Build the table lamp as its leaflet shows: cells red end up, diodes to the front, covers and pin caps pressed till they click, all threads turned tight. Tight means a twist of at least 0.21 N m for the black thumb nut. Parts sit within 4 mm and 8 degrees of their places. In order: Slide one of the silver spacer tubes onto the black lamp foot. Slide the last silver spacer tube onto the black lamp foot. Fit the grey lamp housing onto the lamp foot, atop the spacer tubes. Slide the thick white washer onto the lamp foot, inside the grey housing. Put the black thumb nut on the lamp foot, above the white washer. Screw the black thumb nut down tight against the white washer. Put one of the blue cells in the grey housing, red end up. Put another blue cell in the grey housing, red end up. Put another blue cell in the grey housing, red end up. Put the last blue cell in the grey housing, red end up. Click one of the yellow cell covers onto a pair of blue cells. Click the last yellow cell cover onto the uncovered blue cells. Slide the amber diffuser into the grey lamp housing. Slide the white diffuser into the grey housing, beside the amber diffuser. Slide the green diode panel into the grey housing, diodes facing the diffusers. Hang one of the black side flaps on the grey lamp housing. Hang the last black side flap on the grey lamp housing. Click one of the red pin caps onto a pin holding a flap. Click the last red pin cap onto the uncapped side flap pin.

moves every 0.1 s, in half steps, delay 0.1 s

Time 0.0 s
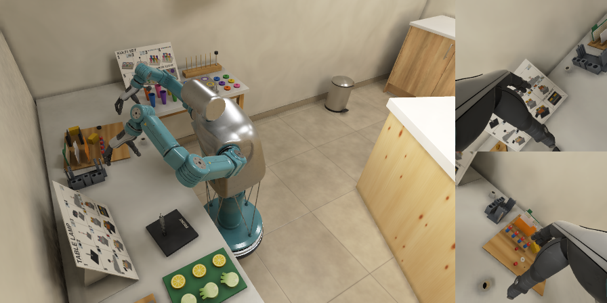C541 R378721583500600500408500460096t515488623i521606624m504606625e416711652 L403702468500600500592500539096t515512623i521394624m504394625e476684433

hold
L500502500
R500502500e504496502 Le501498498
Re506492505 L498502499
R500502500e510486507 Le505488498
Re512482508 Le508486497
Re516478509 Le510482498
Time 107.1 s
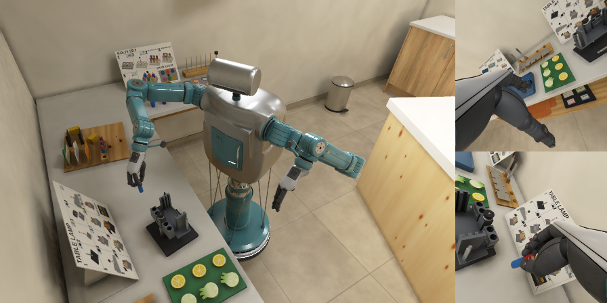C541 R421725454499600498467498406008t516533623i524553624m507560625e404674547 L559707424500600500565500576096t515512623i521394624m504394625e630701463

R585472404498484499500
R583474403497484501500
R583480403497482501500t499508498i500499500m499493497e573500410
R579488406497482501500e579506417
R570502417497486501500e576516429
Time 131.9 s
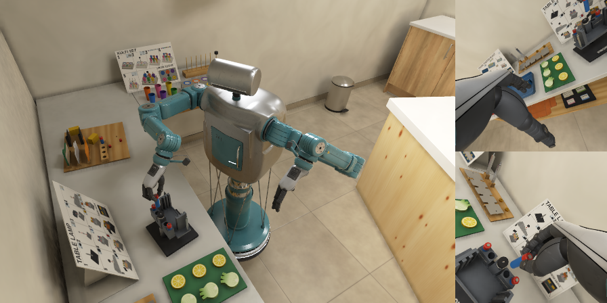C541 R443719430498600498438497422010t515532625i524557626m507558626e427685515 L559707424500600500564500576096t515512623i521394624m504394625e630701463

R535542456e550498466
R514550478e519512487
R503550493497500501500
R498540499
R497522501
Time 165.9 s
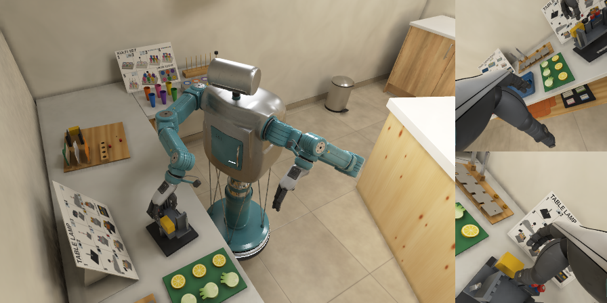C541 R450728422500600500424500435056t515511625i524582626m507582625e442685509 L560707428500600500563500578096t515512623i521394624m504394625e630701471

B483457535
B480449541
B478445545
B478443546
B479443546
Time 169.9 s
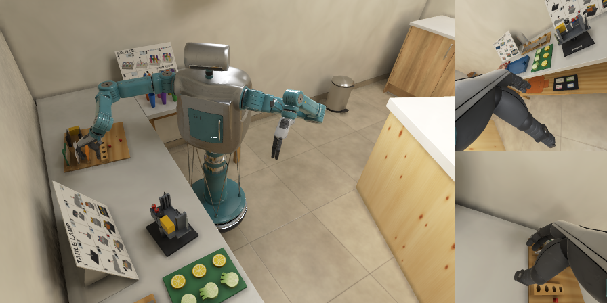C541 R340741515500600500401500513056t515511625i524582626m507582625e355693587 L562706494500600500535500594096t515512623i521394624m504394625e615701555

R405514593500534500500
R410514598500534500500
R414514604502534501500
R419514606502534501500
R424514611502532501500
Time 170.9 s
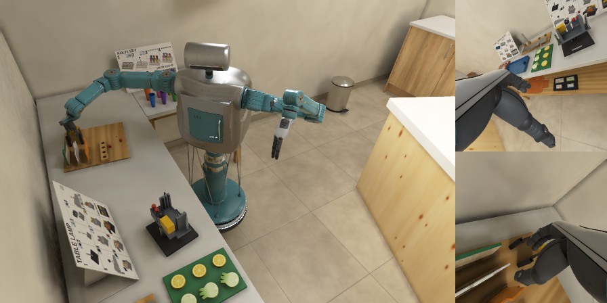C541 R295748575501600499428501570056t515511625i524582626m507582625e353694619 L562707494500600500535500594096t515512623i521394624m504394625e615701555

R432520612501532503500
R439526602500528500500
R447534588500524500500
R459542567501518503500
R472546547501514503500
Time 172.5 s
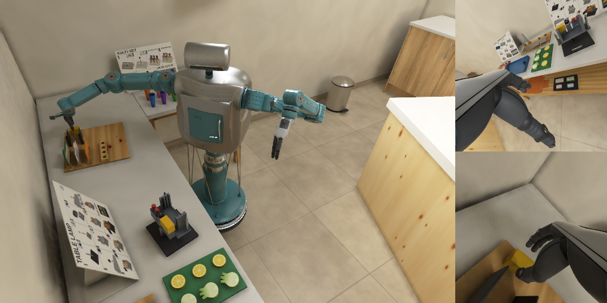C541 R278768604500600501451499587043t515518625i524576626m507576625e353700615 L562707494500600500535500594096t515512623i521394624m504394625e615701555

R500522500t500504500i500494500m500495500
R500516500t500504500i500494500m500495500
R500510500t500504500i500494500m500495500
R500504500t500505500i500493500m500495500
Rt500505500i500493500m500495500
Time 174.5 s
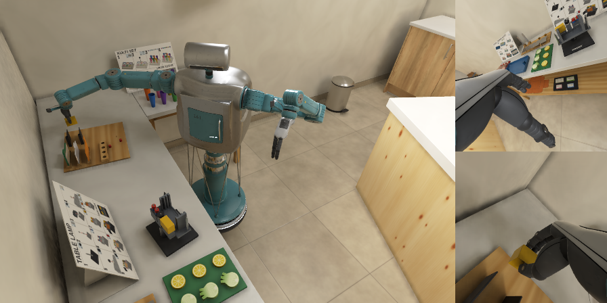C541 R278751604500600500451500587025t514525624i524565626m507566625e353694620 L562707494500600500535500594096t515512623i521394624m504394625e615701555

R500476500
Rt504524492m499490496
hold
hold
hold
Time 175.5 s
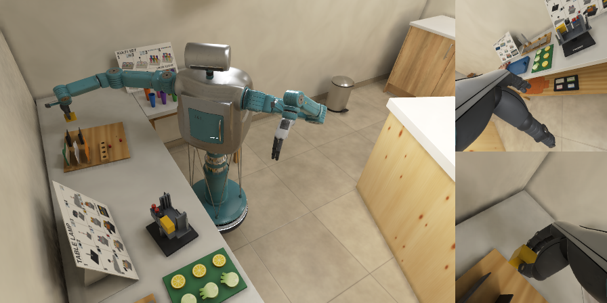C541 R281747604500600500453500588025t515525624i524565626m507566625e359694617 L563706489500600500537500593096t515512623i521394624m504394625e619701545

B531544476
R501498498 B533548474
B533548474
B531545475
B528540478
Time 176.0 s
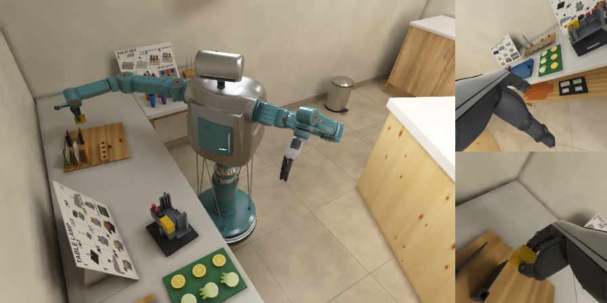C541 R301746597500600501462499592025t515525624i524565626m507566625e378694604 L570707453500600500546500589096t515512623i521394624m504394625e629701507

B523532482
B516522487
B507511494
hold
hold
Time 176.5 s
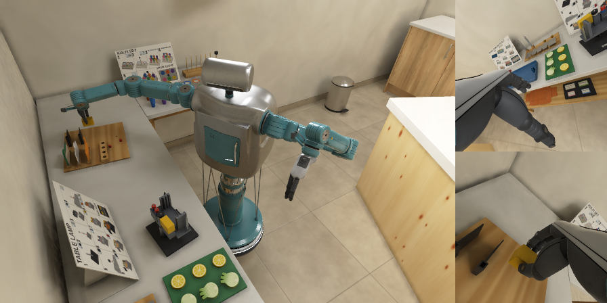C541 R308746594500600501466499594025t515525624i524565626m507566625e385694598 L571707439500600500550500587096t515512623i521394624m504394625e633701490

hold
hold
R501500498
hold
Rt502524493i498486495
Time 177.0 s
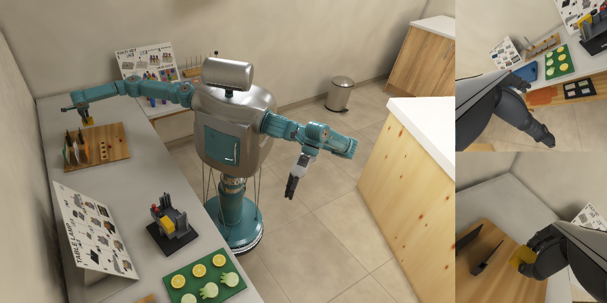C541 R308747595500600500466499594025t515525624i524565626m507566625e385694598 L570707440500600500550500587096t515512623i521394624m504394625e633701491

hold
hold
hold
R502488495500498500500
R506474483500496500500
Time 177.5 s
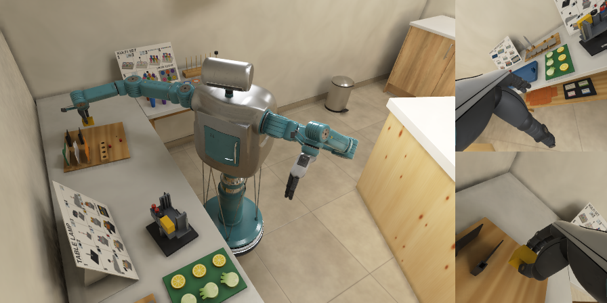C541 R308746594500600500465499594025t515525624i524565626m507566625e385694598 L570707439500600500550500587096t515512623i521394624m504394625e633701491

R512468459500490500500
R520470432500482500500
R528476403500476500500
R535482384500470500500
R538488372500466500500
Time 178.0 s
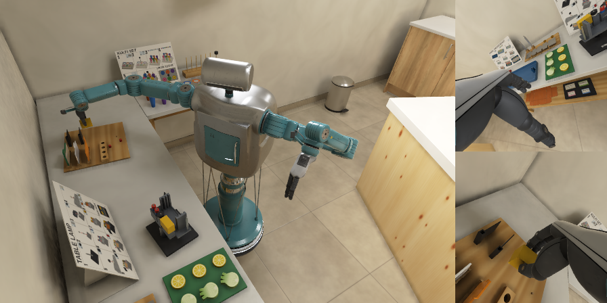C541 R314739574499600501449499586025t515525624i524565626m507566625e385693597 L570707439500600500550500587096t515512623i521394624m504394625e633701491

R539490369499466497500
R539490369499466497500
R539490369498466499500
R541490369500466500500
R545488371500464500500e491498437
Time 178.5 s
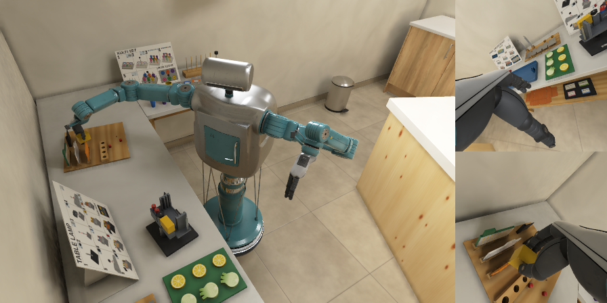C541 R324736539499600500425499566025t515525624i524565626m507566625e382695584 L570707439500600500550500587096t515512623i521394624m504394625e633701491

R550490373500464500500
R556490376498464499500
R563490379498464499500
R570488384500464500500
R577488388500462500500
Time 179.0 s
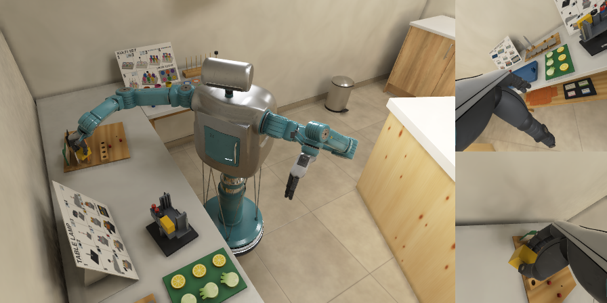C541 R340733506499600500407499537025t515525624i524565626m507566625e381695567 L570707439500600500550500587096t515512623i521394624m504394625e633701490

R583488393498462499500e508494438
R590488398498462499500e512492440
R596490403500464500500e515494437
R602490410500464500500
R606490416501464498500
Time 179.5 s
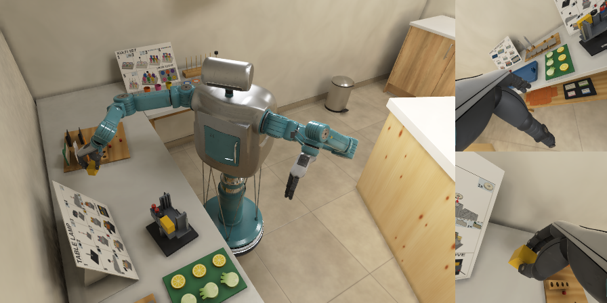C541 R367730476499600500400499500025t515525624i524565626m507566625e385694550 L570707439500600500550500587096t515512623i521394624m504394625e633701491

R610488420499464497500
R614490426498464499500e527494440
R618490432500464500500e531492441
R619490435500466500500e535492437
R621490436500466500500e539494437
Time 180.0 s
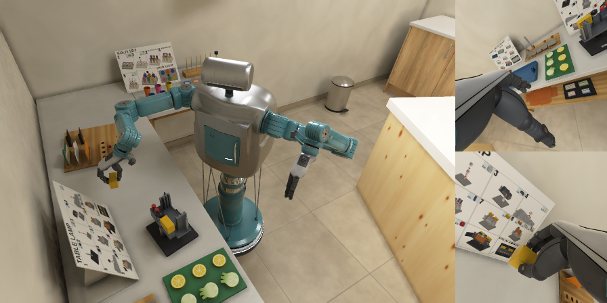C541 R394727459499600500404499471025t515525624i524565626m507566625e392693533 L570707439500600500550500587096t515512623i521394624m504394625e633701491

R621490436501466498500e547494435
R618488437499466497500e552492438
R615490440498466499500e555492441
R603496446498470499500e554494448
R589506452500474500500
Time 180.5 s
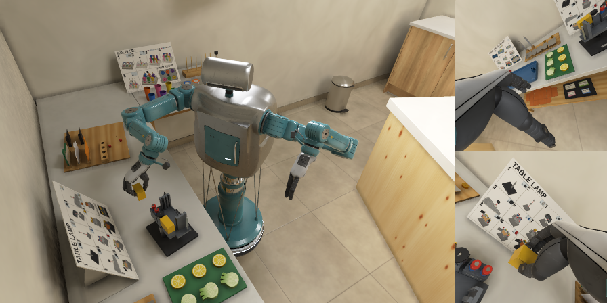C541 R425725442500600500417500444025t515525624i524565626m507566625e406691517 L570707439500600500550500587096t515512623i521394624m504394625e633701491

R563520467500482500500
R539532480500488500500
R518532490
R506528496
R500518500498500499500
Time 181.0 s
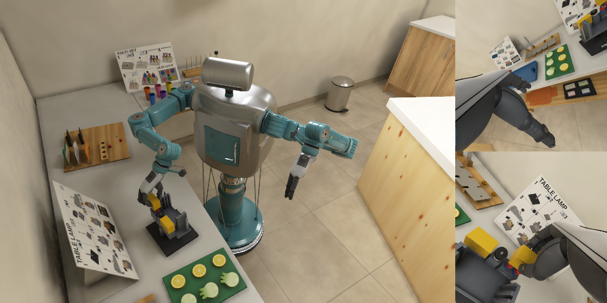C541 R435732437500600500423500436025t515525624i524565626m507566625e412694512 L570707439500600500550500587096t515512623i521394624m504394625e633701491

hold
hold
hold
R499506502501504498500
R498514504499508497500
R499522502t504524493
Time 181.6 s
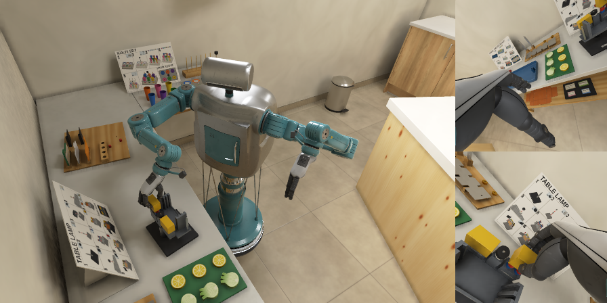C541 R435734437501600500422500437025t515525624i524565626m507566625e411696513 L570707439500600500550500587096t515512623i521394624m504394625e633701491

R499526502
R500528500
R500526500
R500520500
R500514500
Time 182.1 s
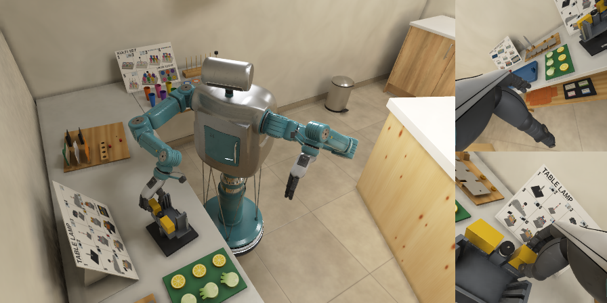C541 R435740438501600499421500439025t515525624i524565626m507566625e411700513 L570707439500600500550500587096t515512623i521394624m504394625e633701491

hold
R503502499
R504502500
R504502500
R504502500
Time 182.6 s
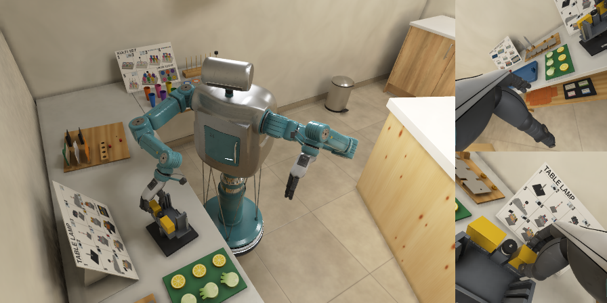C541 R435742438501600499421500439025t515525624i524565626m507566625e412700513 L570707439500600500550500587096t515512623i521394624m504394625e633701491

R504500500
R504500500
hold
R502500501
R497500501
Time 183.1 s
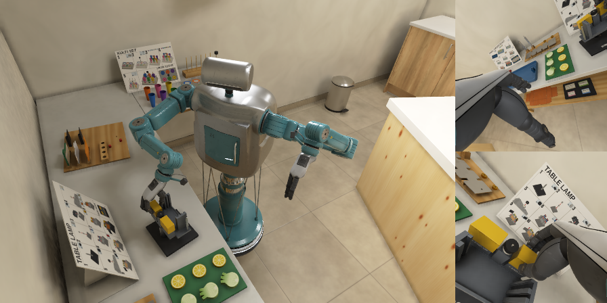C541 R435742438501600499421500439025t515525624i524565626m507566625e412700513 L570707439500600500550500587096t515512623i521394624m504394625e633701491

hold
hold
hold
R500502500
R500506500
R500510500e498498499
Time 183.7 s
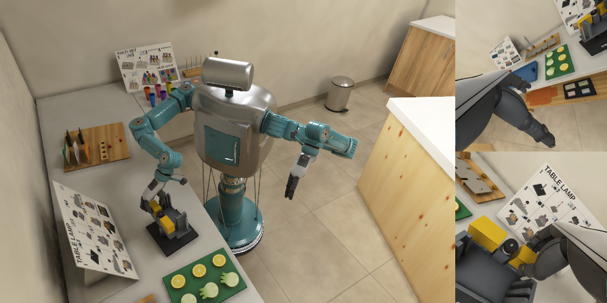C541 R435742438501600499421500439025t515525624i524565626m507566625e412701513 L570707439500600500550500587096t515512623i521394624m504394625e633701491

R500512500
R500512500
R500514500
R500518500
R500522500
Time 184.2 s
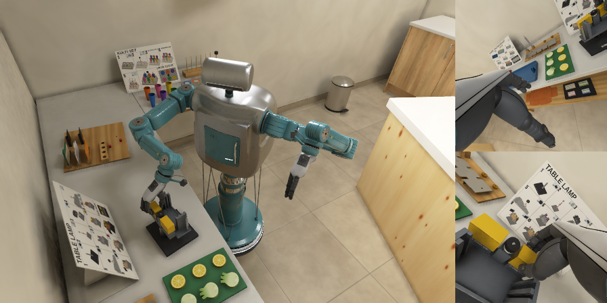C541 R435744438501600498421500439025t515525624i524565625m506565624e411701513 L571706440500600500550500587096t515512623i521394624m504394625e633701490

hold
hold
R499510502t502520495i499489497m499492498
R499500502t501508498i500496499m500497499
R500498500t500499500i500501500m500500499
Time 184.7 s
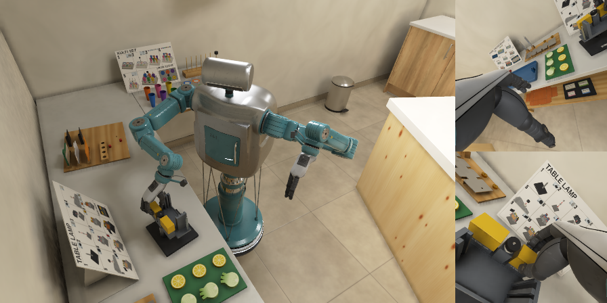C541 R435744438501600499421500439025t515525624i524565625m506566625e411701513 L571707440500600500550500587096t515512623i521394624m504394625e633701490

R502496501t500499500m500501500
R502484501t500499500i499501500m500501500
R500470500
R491454500
R476450505500502500500
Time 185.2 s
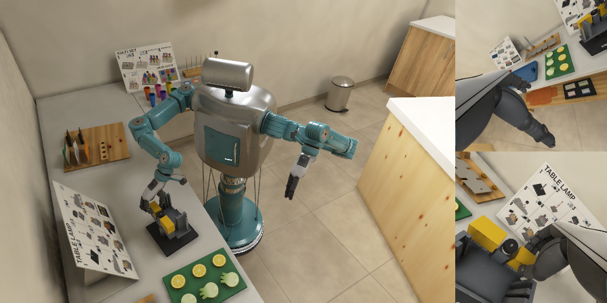C541 R435740438501600499421500439030t515522624i523567626m506568625e411698513 L570707439500600500550500587096t515512623i521394624m504394625e633701490

R445460510500504500500t500501500i500502500
R414478516499504502500t500502500m500501500e455482537
R391492523499504502500
R378502533499506502500m500501501
R379510551500508500500
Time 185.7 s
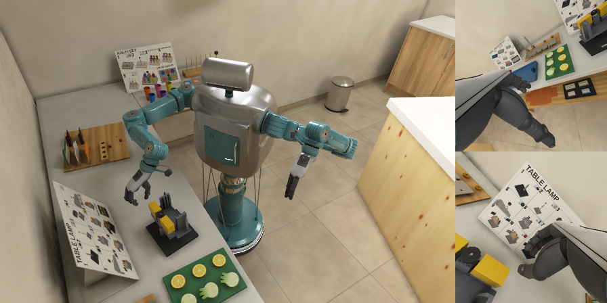C541 R415732442500600499419499441029t515524624i523569626m506568625e400695524 L570707439500600500550500587096t515512623i521394624m504394625e633701491

R386512569499508502500e437506586
R396512585499506502500e439500597
R403510594499506502500i501500500
R407510599499508502500
R408510601499508502500
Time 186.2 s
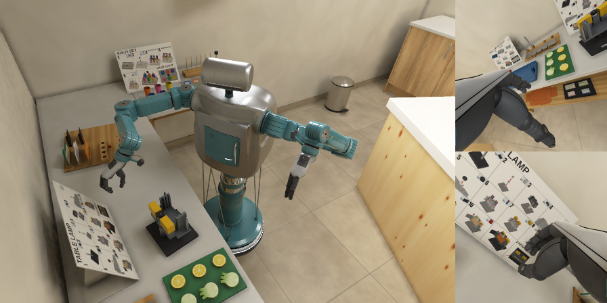C541 R386735463498600498415497447029t515524624i524569626m506569625e385697550 L570707439500600500550500587096t515512623i521394624m504394625e633701490

R412512603502508501500
R414512604502508501500
R416512605499508502500e493488613
R417510607499508502500
R418510610499508502500
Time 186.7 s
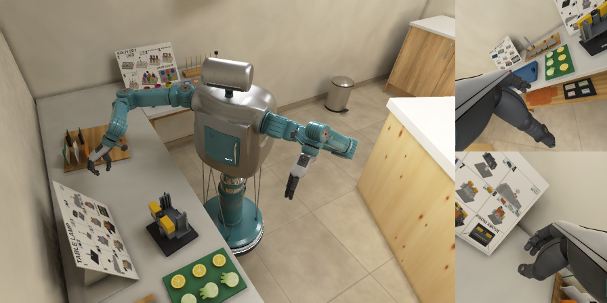C541 R363738491497600497412496453029t515524624i524569626m506569625e382696581 L570706439500600500550500587096t515512623i521394624m504394625e633701491

R420512611500508500500
R420512609502508501500
R422510610501508503500
R421510612499506502500
R423510612499506502500
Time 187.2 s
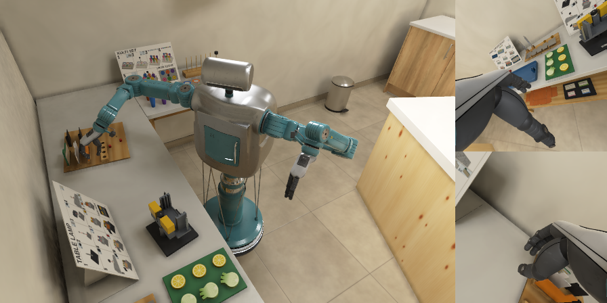C541 R342741521495600497409495459029t515524624i524569626m506569625e388691605 L570707439500600500550500587096t515512623i521394624m504394625e633701491

R423510612499508502500
R424510611499508502500
R429510604501508503500e524494539
R436510594501506503500
R447508575499506502500
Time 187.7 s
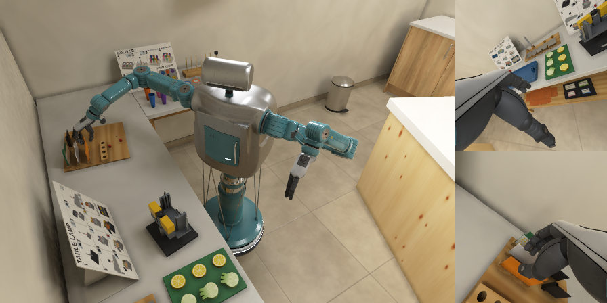C541 R323744550494600497407493465029t515524624i524569626m506569625e395688617 L570707439500600500550500587096t515512623i521394624m504394625e633701491

R458506560
R471504544
R480502530502502501500
R490502513
R497500503
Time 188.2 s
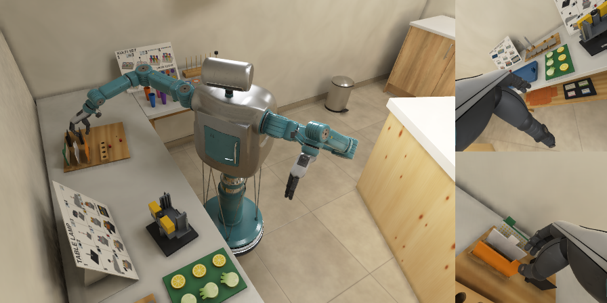C541 R314745563493600498406493468029t515524624i524569626m506569625e396688618 L570707439500600500550500587096t515512623i521394624m504394625e633701491

R500500500
hold
hold
R500512500t500505500i500494500m500495500
R499522497497500501500
R499528497t500505500i500493500m500494500
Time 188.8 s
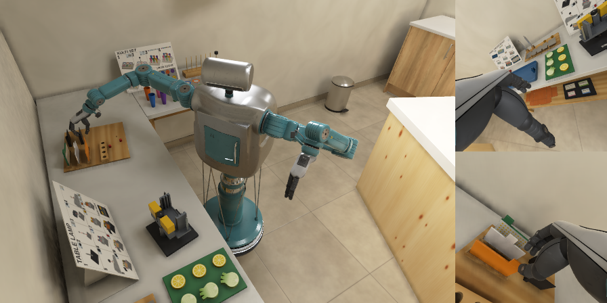C541 R314747563493600498406493468025t515526624i524566626m506566626e396688617 L570707439500600500550500587096t515512623i521394624m504394625e633701491

R500530500t500505500i500493500m500494500
R500530500t500504500i500493500m500494500
R500528500t500504500i499493500m500494500
R500520500t500504500i499493500m500494500
R500512500t500505500i500493500m500494500
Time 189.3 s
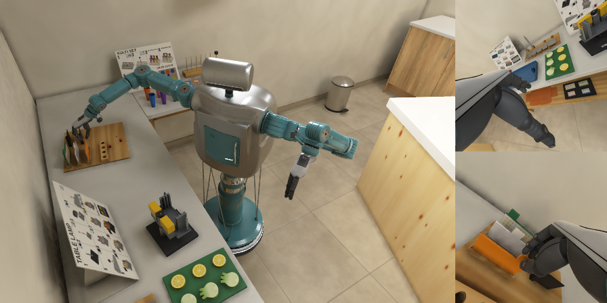C541 R314754562493600497406492468008t515533624i524556626m506557626e395688616 L570707439500600500550500587096t515512623i521394624m504394625e633701491

R500506500t500505500i500495499m500494499
Rt500505500
Rt500503499i499496499m500498499
Rt501510496i499496498m500497498
Rt502516494i498494498m499495497
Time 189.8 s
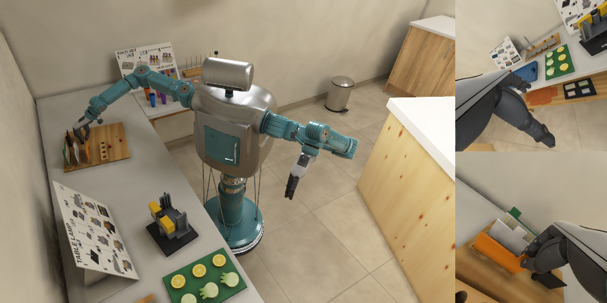C541 R314755562493600497406492468001t515535625i524550626m507552625e394689616 L570707439500600500550500587096t515512623i521394624m504394625e633701491

Rt502516494i498493497
Ri498492497m499494497
R500492500i498491497
R500478500
R505460494
